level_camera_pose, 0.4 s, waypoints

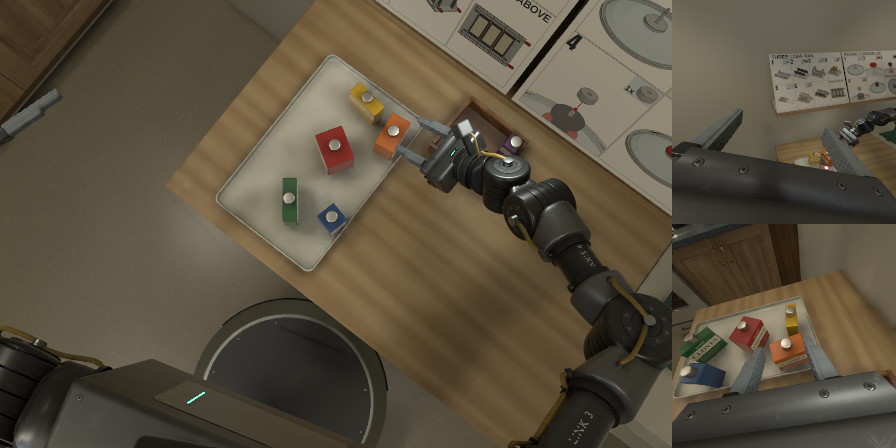R 139 1163 303, -63 58 52, 64 0 77, 54. L -368 739 290, 78 7 62, 58 26 -77, 110. Camera 2123, 0 99 13, 100 0 0
R535791326437558552564500577054 L408685322578507562558526423110

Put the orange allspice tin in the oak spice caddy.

R528802332
